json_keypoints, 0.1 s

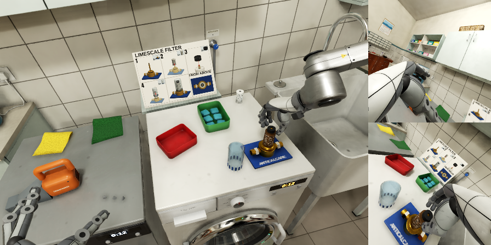R 568 38 142, 0 0 -100, 89 46 0, 39, tips 14 23 134, 25 79 135, 7 77 135, -12 77 131. L 258 571 338, 96 -7 -28, -18 -89 -41, 104, tips 9 10 133, 25 -112 135, 6 -113 135, -11 -113 131. Base. Camera 69 350 663, 75 0 -66, -9 -99 -10
{"right": {"points": [567.6, 38.0, 262.4, 541.2, 24.5, 142.4, 594.1, 51.5, 142.4], "thumb": [14.0, 22.9, 133.8], "index": [24.8, 79.4, 135.1], "middle": [6.8, 77.5, 135.2], "ring": [-11.7, 76.9, 131.2]}, "left": {"points": [143.3, 578.7, 372.3, 246.8, 515.5, 312.9, 269.4, 626.1, 363.5], "thumb": [8.8, 9.9, 133.1], "index": [24.9, -112.5, 134.8], "middle": [6.5, -112.5, 135.3], "ring": [-11.4, -113.2, 131.3]}, "base": [0.0, 0.0, 0.000]}

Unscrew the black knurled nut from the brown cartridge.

{"right": {"points": [567.6, 38.0, 262.4, 542.2, 25.0, 142.4, 593.2, 51.1, 142.4], "thumb": [14.3, 23.6, 133.8], "index": [24.8, 78.0, 135.4], "middle": [6.8, 77.3, 135.2], "ring": [-11.6, 77.6, 131.2]}, "left": {"points": [143.3, 578.5, 372.2, 246.8, 515.4, 312.9, 269.4, 626.0, 363.5]}, "base": [-0.1, 0.1, 0.000]}
